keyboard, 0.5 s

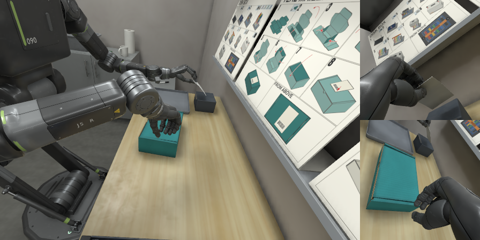R -18 340 438, 5 100 8, 51 -10 85, 10, tips 15 35 125, 21 59 125, 4 60 125, -12 60 121, -27 62 109. L 119 313 878, 87 50 0, -50 87 0, 0, tips 15 -42 124, 21 -54 125, 4 -53 125, -13 -51 121, -28 -51 109. Base. Camera 1303, 7 55 83, 99 -13 0

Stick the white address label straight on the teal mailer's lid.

L> a52 r3 s89 e3
